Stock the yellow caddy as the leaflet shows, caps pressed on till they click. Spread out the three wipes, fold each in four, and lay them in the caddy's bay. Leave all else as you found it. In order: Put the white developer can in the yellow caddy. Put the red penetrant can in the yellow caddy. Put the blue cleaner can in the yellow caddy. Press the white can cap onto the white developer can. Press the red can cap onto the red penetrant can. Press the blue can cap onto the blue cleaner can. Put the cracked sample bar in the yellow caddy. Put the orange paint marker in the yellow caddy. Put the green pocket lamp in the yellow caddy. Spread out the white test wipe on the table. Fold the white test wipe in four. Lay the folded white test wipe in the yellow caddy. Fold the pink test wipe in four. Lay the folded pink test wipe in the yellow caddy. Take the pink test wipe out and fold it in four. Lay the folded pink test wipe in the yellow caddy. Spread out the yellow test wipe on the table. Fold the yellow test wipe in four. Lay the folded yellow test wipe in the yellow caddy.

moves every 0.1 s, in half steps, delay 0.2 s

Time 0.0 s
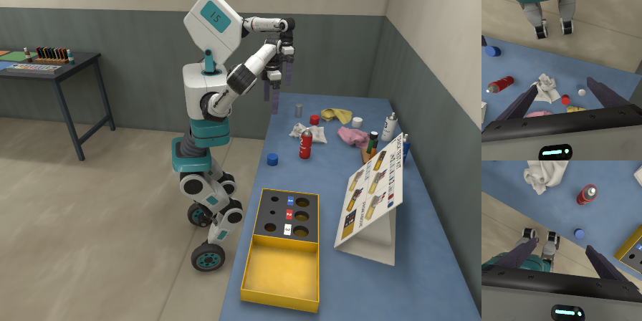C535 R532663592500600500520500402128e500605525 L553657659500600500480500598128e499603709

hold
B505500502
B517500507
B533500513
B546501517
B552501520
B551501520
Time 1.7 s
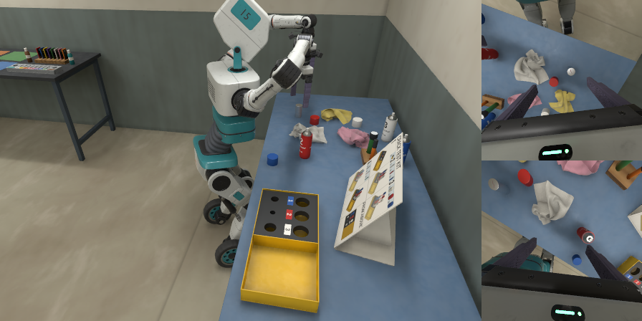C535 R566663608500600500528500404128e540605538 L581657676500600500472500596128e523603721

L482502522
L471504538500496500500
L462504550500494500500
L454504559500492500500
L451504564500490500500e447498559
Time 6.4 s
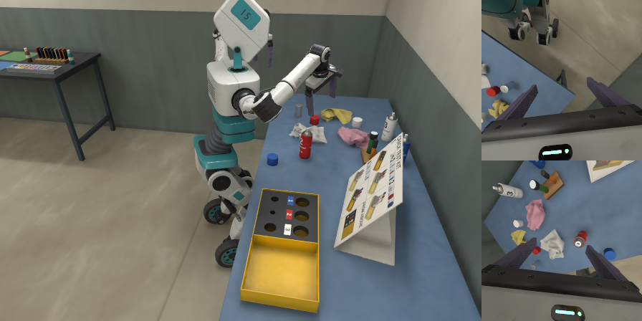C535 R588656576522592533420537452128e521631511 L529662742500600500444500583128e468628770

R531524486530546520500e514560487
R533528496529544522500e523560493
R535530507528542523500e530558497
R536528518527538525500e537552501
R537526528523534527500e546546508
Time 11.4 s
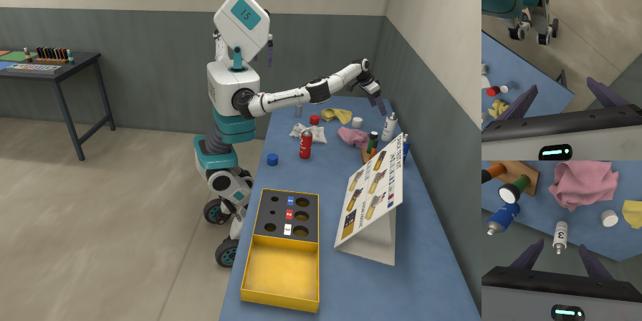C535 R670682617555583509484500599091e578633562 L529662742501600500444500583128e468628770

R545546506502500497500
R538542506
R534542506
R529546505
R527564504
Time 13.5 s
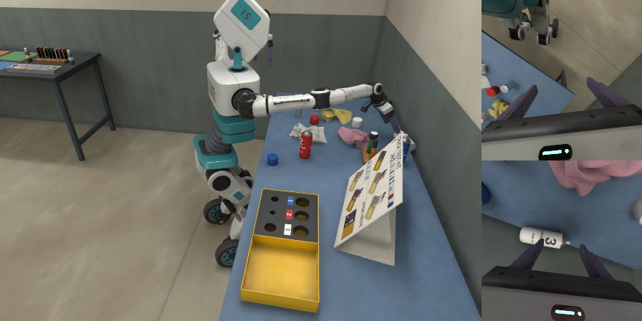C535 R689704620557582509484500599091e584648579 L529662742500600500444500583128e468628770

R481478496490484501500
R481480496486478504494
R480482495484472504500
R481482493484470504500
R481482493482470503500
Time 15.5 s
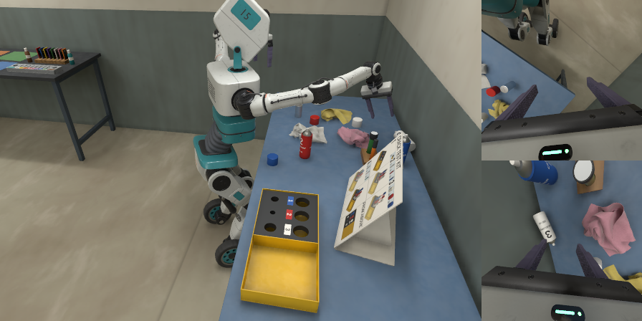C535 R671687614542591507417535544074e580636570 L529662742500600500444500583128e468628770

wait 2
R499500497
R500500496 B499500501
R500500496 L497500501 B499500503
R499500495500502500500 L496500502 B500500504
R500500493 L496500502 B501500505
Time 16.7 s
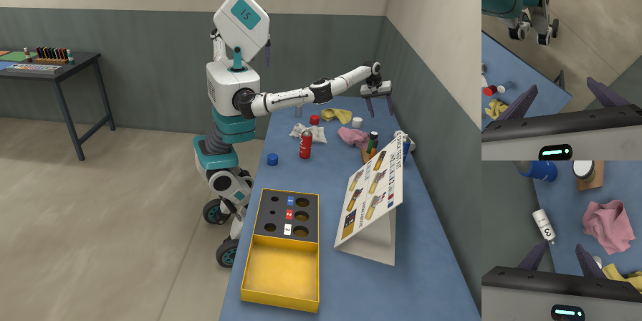C535 R671686616542590508417535544074e582636569 L524662744501600500440500580128e463629770

R495500474500504500500 L495500501 B500500513
R495500469499506502500 L495500501 B500500514
R497500466499506502500e490494478 L496500502 B500500515
R497500461500506500500e490492473 L496500502 B500500516
R495500460500506500500 L496500500499498502500e495494497 B500500517
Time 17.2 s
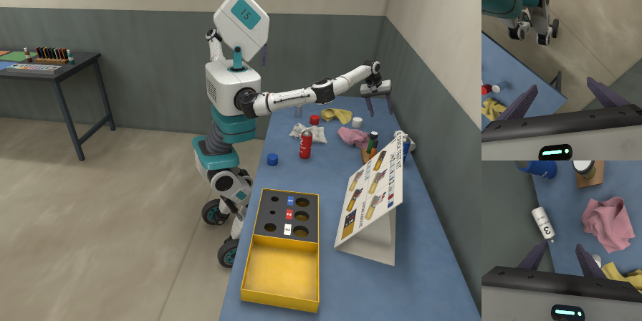C535 R672687618541591507417535543074e584635569 L518662747501600500436500577128e455630770

R495500458500506500500 L496500500e493492496 B500500518
R494500455500506500500 B500500519
R493500452500506500500 L497500501 B500500520
R494500450500508500500 L496500502 B500500521
R495500446500508500500 B500500521
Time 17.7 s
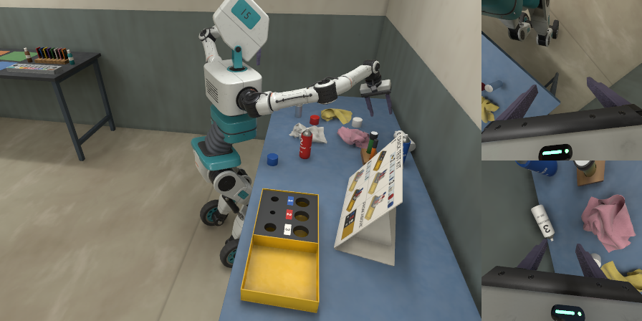C535 R672686620542590508416535542074e585635567 L510662749500600499430500572128e447630768

R496500444499508502500 L497500501502498501500 B500500522
R494500443499508502500 B500500522
R492500442500508500500 L497500501 B500500523
R493500440500510500500 Le493496496 B500500523
R494500439500510500500 B500500524
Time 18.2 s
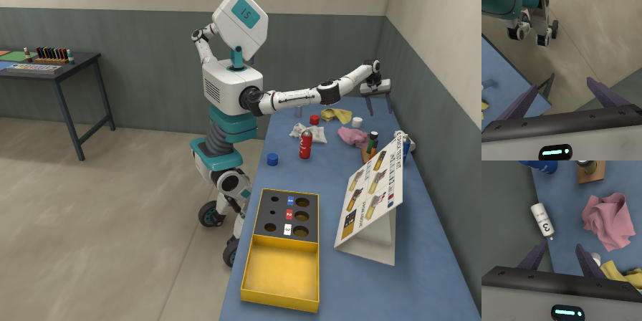C535 R672686621542591508416535542074e589636565 L499662752500600500423500564128e433630764

R492500438500510500500 B500500524
R493500436500510500500 L498500499 B500500524
R493500436499508502500 B500500524
R493502436499508502500 B500500525
R493502436500510500500 L499500502 B500500525
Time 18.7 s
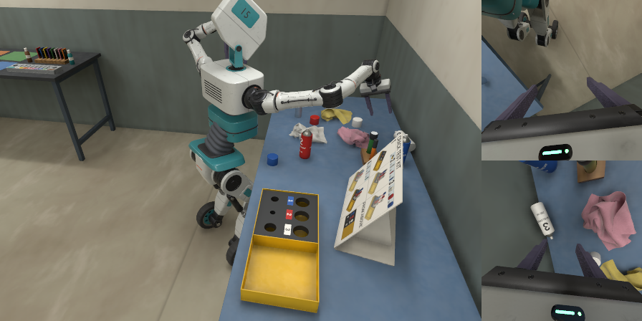C535 R672686622542591509416535541074e591639564 L488662753500600500418500557128e421629759

R492500435500510500500 B500500524
R493500433500510500500 L500500500 B500500524
R494500434500510500500 B500500524
R493500436499510502500 B500500524
R492500435499510502500 B500500523
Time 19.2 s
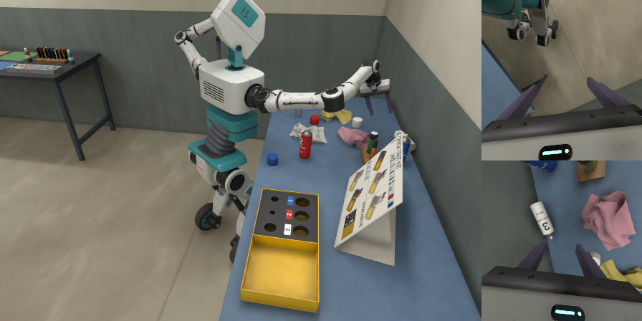C535 R672686622542590509416535541074e593643563 L476662754500600500413500549128e410630753

R493500436500510500500 L502500501 B500500522
R495500437500510500500 L503500499 B500500522
R493500440500510500500 L503500499 B500500522
R493500440498508499500 B500500521
R494500443499508502500 L502500501 B500500520
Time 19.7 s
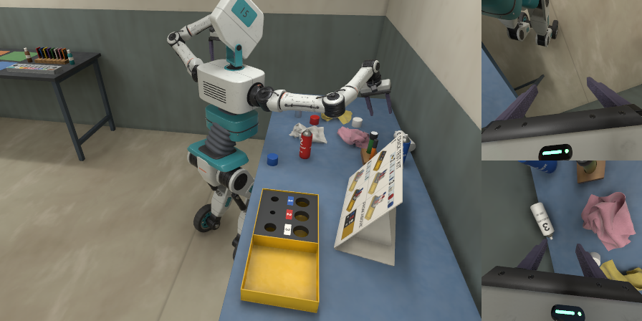C535 R672686621542590509416535542074e595648563 L467662753500600500409500541128e400629746

R494500443499508502500 B500500519
R495500446500508500500 L504500500 B500500518
R495500449500508500500 L504500500501502498500 B500500518
R494500450500508500500 B500500517
R495500453500508500500 L502500501e503506506 B500500516
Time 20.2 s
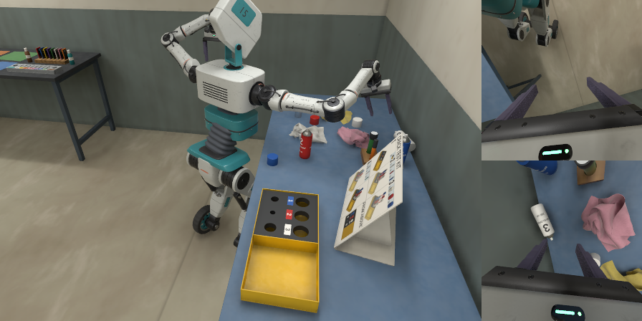C535 R672686620542591509416535542074e596654564 L459662752500600500406500535128e393629741

R497502454497508501500 L504500500 B500500514
R495502458497506501500 L504500500 B500500513
R495500460500506500500 L504500500499502502500 B500500512
R496500463500506500500 B500500511
R498500468500504500500 L503500502 B500500510
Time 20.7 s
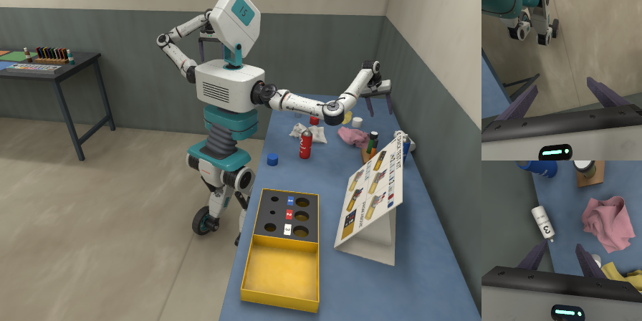C535 R671686618542591508417535543074e596658565 L454662751500600500405500530128e388629737

R496500472500504500500e491518492 L503500502 B500500509
R497500473500504500500 L504500500 B500500507
R498500476500504500500 L506498501501502498500 B500500506
R497500477499504502500 L506498501 B500500504
R497500485 L504500500500502500500 B500500503
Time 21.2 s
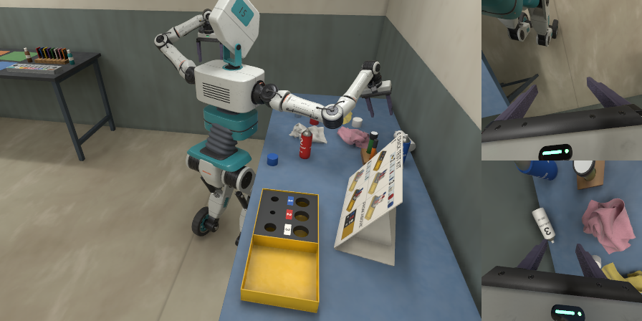C535 R671686616542590508417535544074e596662566 L451662751500600500404500528128e386629734

R500500488500502500500 L504502500
R499502490 L506500501
R498500492500502500500 L503500502
R500500496 L502500501
hold
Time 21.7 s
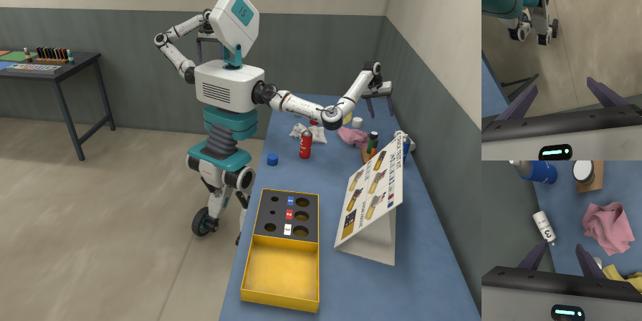C535 R671686614542591507418534545074e595664565 L452662751500600500404500529128e386628734

R500500500
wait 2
R503504502496498500500
R509508505490496501500
R517512507485494503500
R523514511479492504500
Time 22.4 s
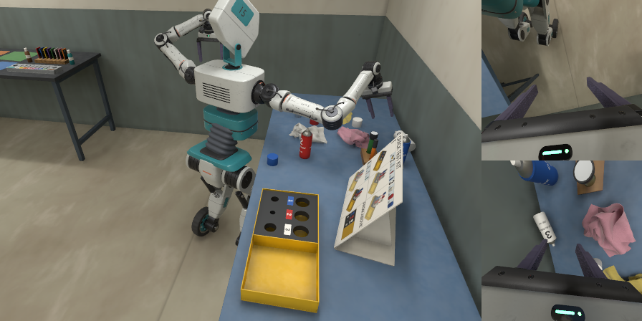C535 R672687614541591504417536542074e596662566 L452662751500600500404500529128e386628734

R527518513476492505500
R529518514475490504500
R530518513473488503500
R530518513472488504500
R530518515472490504500
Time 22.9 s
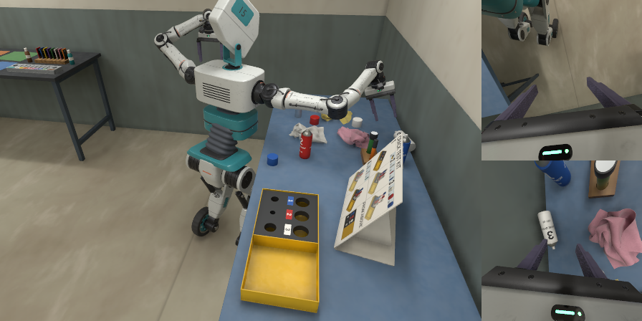C535 R679692618538592487412540526074e603653577 L452662751500600500404500529128e386628734

R530518515473490503500
R529518514473490503500
R529518514473488503500
R530516515473488503500
R530516513475490504497
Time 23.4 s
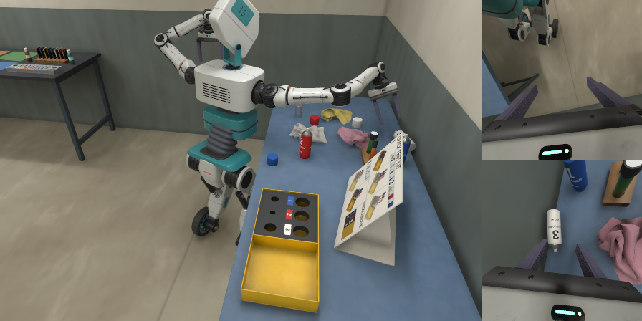C535 R687697622536587466409541506074e609647593 L452662751500600500404500529128e386628734

R527518509479492504500
R523518504483494502500
R518520497490496501500
R514520492496496500500
R512520488
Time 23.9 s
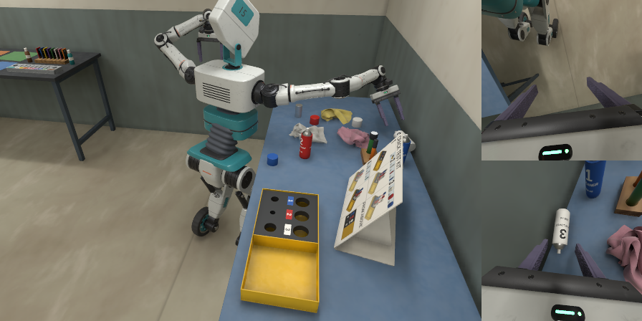C535 R694702624536581453407537492071e611647608 L452662751500600500404500529128e386628734

R510520487
R509520489
R508516491
R504512493
R502506497
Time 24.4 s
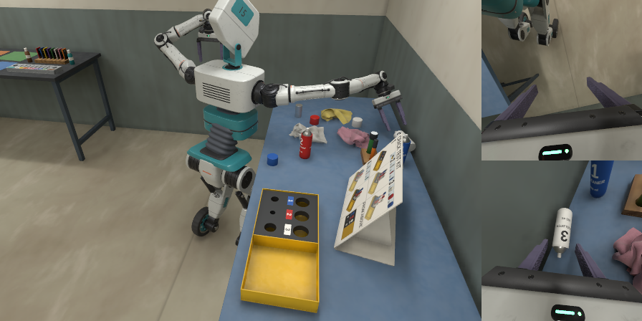C535 R697708621537580453408537491071e611649608 L452662751500600500404500529128e386628734

hold
hold
R501504498
R502506497500500500497
R506510494
R507512492
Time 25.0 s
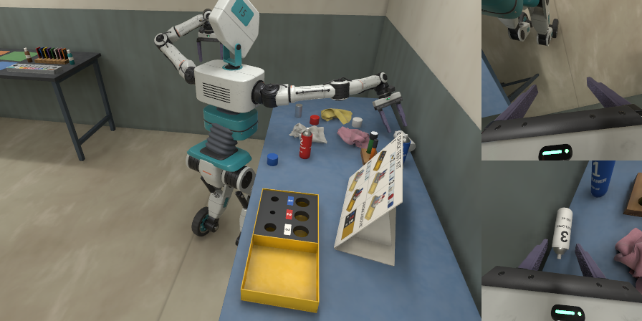C535 R697709620537580453408538491071e611650608 L452662751500600500404500529128e386628734

R507514492
R507516492
R507516492
R507514492
R507512492500498500496
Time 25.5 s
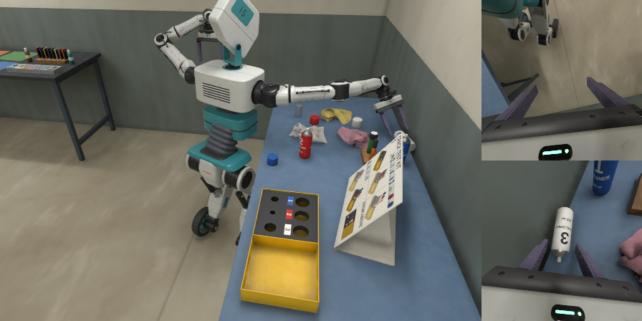C535 R699713618537580453408537491070e612652608 L452662751500600500404500529128e386628734

R506512494
R505512491
R504512493
R506510494
R506510494
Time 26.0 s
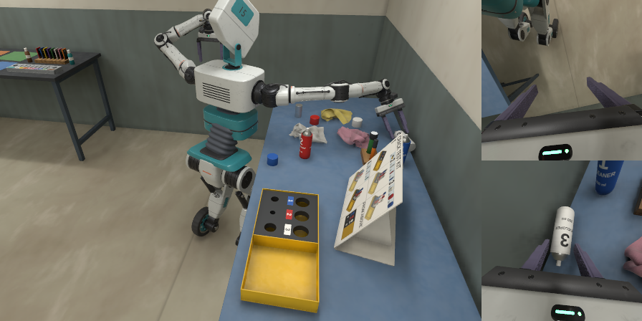C535 R701716616537580453408537491064e612653609 L452662751500600500404500529128e386628734

R506510494
R503510495
R502506497
hold
hold
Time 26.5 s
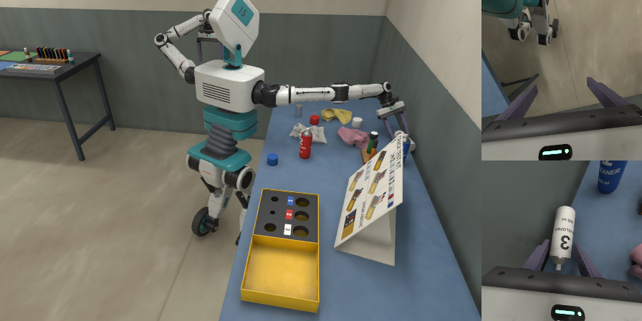C535 R702718614537580453408537491064e612654609 L452662751500600500404500529128e386628734

R503506499500502500460
R504506498500502500460
R501506498501500498460
hold
hold
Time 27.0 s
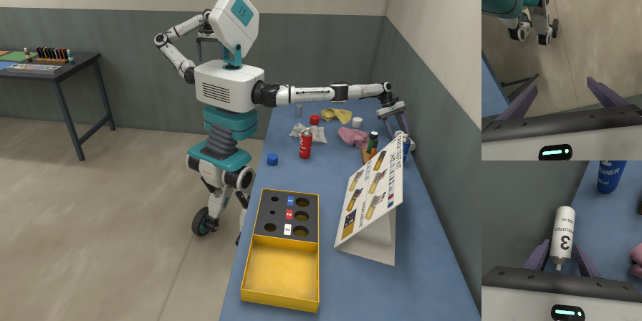C535 R702719614536581453407537491064e612655610 L452662751500600500404500529128e386628734

R501504498500500500490
R501504498499500502490
R501504498499500502490
R501504498500500500500
hold
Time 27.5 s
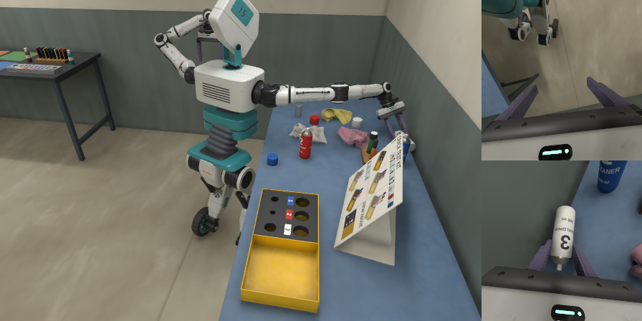C535 R702719614537580453408537491051e612655610 L452662751500600500404500529128e386628734

hold
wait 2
R500500500
R498496499
R493488500
R490480501
